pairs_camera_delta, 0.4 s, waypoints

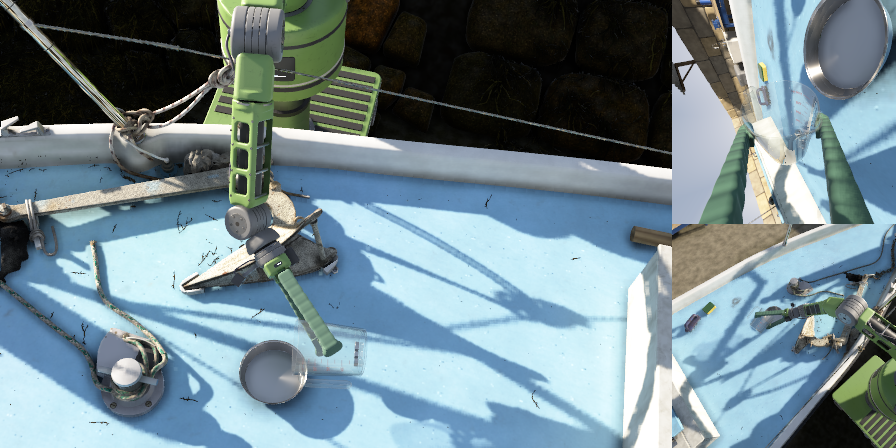R -18 260 1737, 53 85 -6, -13 15 98, 122. Camera 1747, 5 -53 -85

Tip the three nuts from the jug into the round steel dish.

position x=-10 y=+9 z=-2 rotation rx=+7.0 ry=+11.4 rz=-0.7 grip=-22
